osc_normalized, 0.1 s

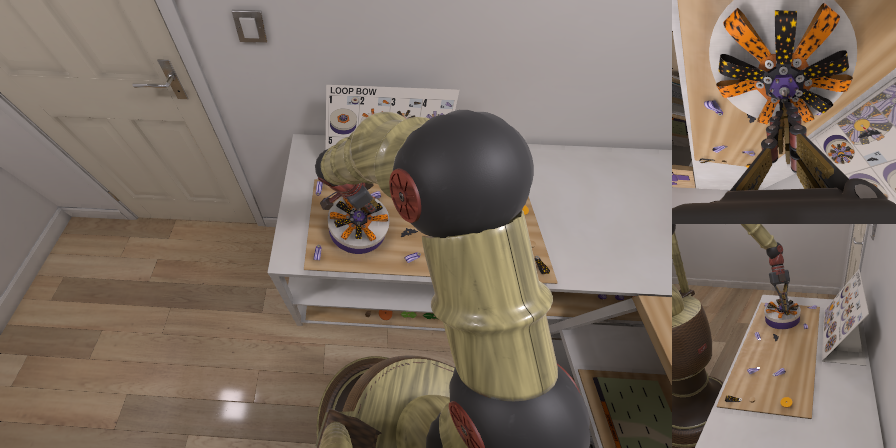R 537 284 107, 33 -31 -89, 69 73 1, 0. Base. Camera 39 219 847, 48 17 -86, 34 -94 0

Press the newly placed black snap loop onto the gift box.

[-0.008, 0.000, -0.014, 0.000, 0.000, 0.000, 1.00, 0.000, 0.000, 0.000]
